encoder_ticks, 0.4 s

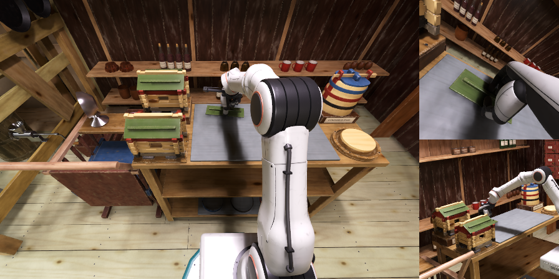R joints -5 31 88 -26 31 19, 788 61 19, 0 0 -100, 99 -14 0, 6, tips 24 47 155, 25 87 157, 9 62 105, -14 57 94, -30 55 85. Torso joints 369. Base. Camera 21 156 634, 67 -1 -74, -1 -100 0
1986,2399,3045,1757,2396,2266,6,24,47,155,25,87,157,9,62,105,-14,57,94,-30,55,85,369,0,0,2048

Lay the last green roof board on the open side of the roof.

1986,2399,3044,1757,2396,2266,0,24,48,154,26,78,157,9,62,105,-14,58,93,-30,56,84,369,0,0,2048
